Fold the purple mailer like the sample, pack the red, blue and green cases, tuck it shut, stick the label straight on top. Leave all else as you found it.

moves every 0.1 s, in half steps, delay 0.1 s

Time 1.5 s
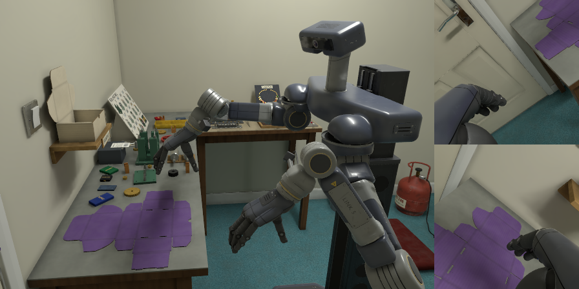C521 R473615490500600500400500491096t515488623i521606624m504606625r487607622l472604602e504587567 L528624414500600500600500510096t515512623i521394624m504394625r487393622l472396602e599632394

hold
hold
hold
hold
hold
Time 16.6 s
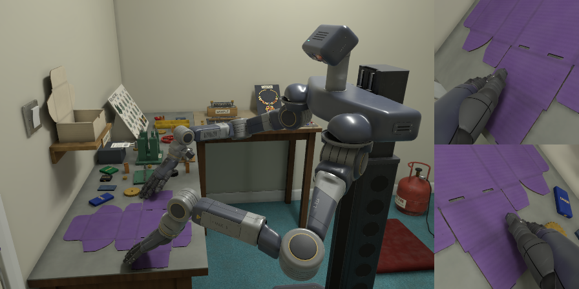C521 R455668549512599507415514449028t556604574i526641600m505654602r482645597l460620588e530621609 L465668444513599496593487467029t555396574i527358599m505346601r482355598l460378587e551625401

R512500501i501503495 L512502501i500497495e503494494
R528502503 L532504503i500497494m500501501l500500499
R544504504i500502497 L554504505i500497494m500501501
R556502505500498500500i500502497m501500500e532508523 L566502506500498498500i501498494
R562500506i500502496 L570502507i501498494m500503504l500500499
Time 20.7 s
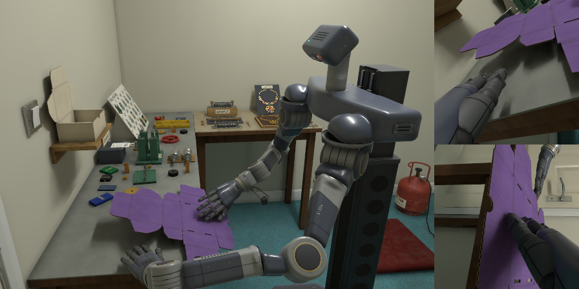C521 R497671521422560518466483408029t555604574i527644597m505653601r482645597l460621588e574649608 L458672432483594529548534419029t555396574i527356597m505347602r482355598l461379588e552631405

R498498502509500515500e496500498 L483502553504508502500e476496516
L477502568506512503500
L475502574506512503500
Rt500499501 L475502572504510502500
L474500566504508502500
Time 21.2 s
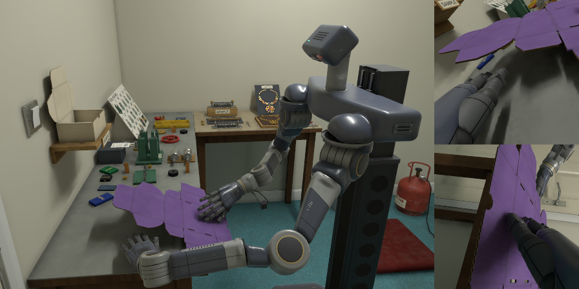C521 R496671521418554520467484407029t555604574i527644597m505653601r482645597l460621588e573649608 L452673450484592535540539417029t555396574i527356597m505347602r482355598l461379587e543631412

L472498560504506502500
L471496555502506502500
Rt499500500 L471496555502506502500
L475498552502506502500l500500499
L480498544502504502500
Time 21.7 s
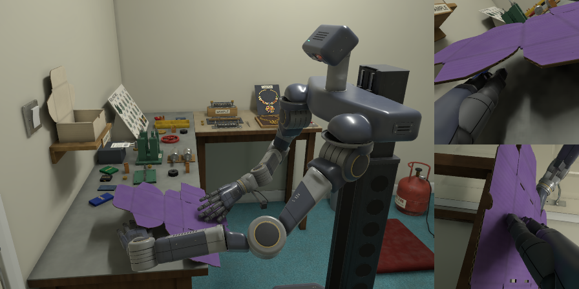C521 R496671521418554520467484407030t554604574i527644597m505653601r482645597l460621588e573649608 L444673465485591538534541415029t555396574i527356597m505347602r482355598l461379588e532627423

Rt501500500i500499500 L487496529
L495496514l499497496
hold
Ll499497496
Ri500500501
Ri500501500
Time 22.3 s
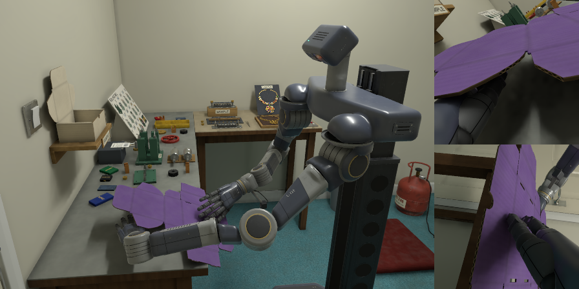C521 R496671521418554520467484407029t554604574i527643596m505653601r482645597l460621588e573649608 L441673469485591539533542415029t555396574i527356597m505347602r482355598l461380588e530626426

hold
Ri500499501
Ri500499501
Rt502500500
hold
Rt503499500
R502502502500500498500
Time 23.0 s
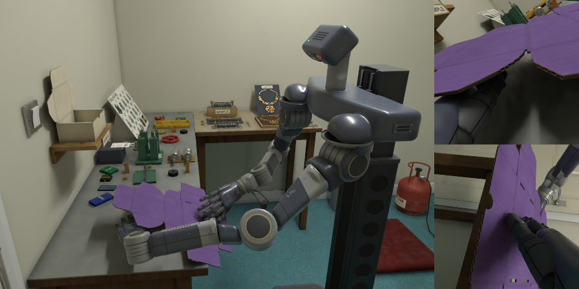C521 R496671521418554520467484407029t556604574i526644597m505653601r482645597l460621587e573649608 L441673469485591539533542415029t555396574i527356597m505347602r482355598l461380588e530626426

R502502500497500494500t501499500
R502502500493502487500t502499500
R504502500488502479500t501500500
R506504501485500472500i501499501
R506504501485500470500t499500500
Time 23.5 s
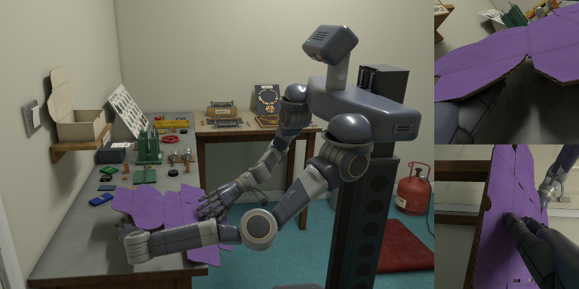C521 R496672521424563517464482408030t558603574i526644597m505653601r482645597l460621587e572648609 L441673469485591539533542415029t555396574i527356597m505347602r482355598l461380588e530626426

R504504500485500470500t498501500
R504506500483500472500
R504506500483500472500i500501500l500501499
R506504501483500470500l500500499
R506504499483500470500t501500500
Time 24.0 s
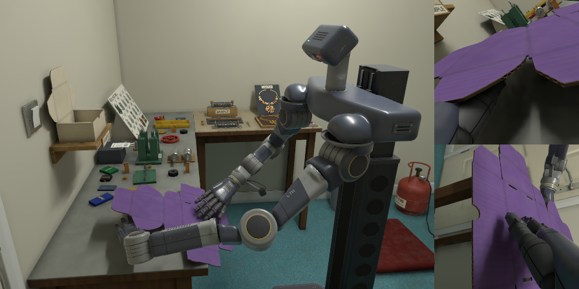C521 R498674521447584504459479411030t556604574i527644596m504654601r482645597l460622587e565642614 L441673469485591539533542415029t555396574i527356597m505347602r482355598l461379588e530626426

R506506497483500470500m500500501l500501498
R508506497483500470500t499500500i500500499m500499502 L504496500
R508506497485500470500l500501499 L510478501502504500500e501492490
R506508497485500470500i500499500 L518458504502506500500e508492477
R508512497485500470500 L526440504500506500500e519494466
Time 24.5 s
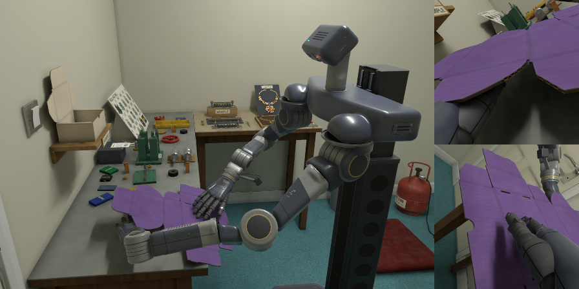C521 R500676520469595491453477415031t556604574i527644596m504656599r482645597l460623585e559635618 L442671470485591540532542415029t555396574i527356597m505347602r482355598l461379588e530626425

R508518497487500469500i500500501m501496504 L538434506498506500500e524496458
R506522497491500473500 L548434505492506497500
R504526498496500480500m501494506r499497504 L556438503488504495500t501500500
R502524500502500484500m500495506 L566450504488504495500
Rm500493508r499495506 L574462505488504495500t500499500
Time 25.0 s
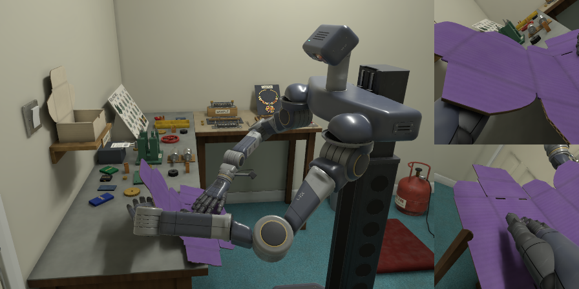C521 R502678518489596475449473419031t555604574i527644597m505657597r483649592l460624583e554627622 L455654471489593534529536411029t554396575i527356597m505347602r482355598l461379588e540625411

Ri500500499m500493509r499494507l500498503 L580474508488504497500t502500499e540498460
Ri500501499m500492509r499494507 L583484510490504497500e544502462
Rm500494507r499495507 L583498510492504497500t505501499e547512470
Ri499499501m500493509r499495507l500499500 L581510510494502497500t502501500e548520478
Ri499499500m500493508r500493508l500500499 L577524509t503501500e552528485
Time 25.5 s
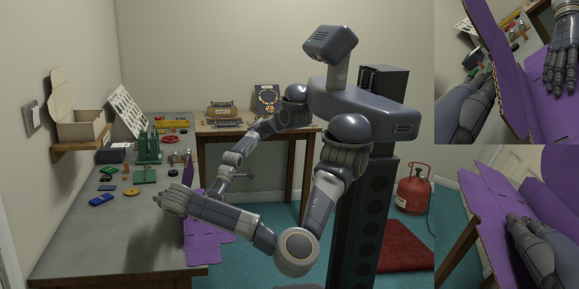C521 R502678518490596475448474419032t555604574i527645595m504656598r482647595l460622586e553626622 L476650472493596525527526408029t555395574i527356597m505347602r482355598l461379588e552627401

Rm501491510r499494507 L569534511e555536491
Ri500499501r500494507 L555534509e544532498
Rm501491509r500495505 L540526506
Rm501491510r500495506 L520514504t503501500
Rm501491510r500495505
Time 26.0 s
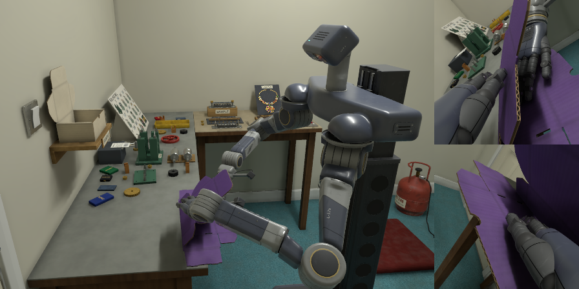C521 R502678517490596475448473419030t555604574i527644596m504655600r482646596l460622585e553627622 L491658475493597525528526407029t555396574i527356597m505347602r482355598l461379588e563634400

Lt503502500
Rm501490510 Lt503502500
Rr500493506 Lt501501500
R506514505m501489511r500493507 L498498500t501501501
L482488496t498500501l500500499
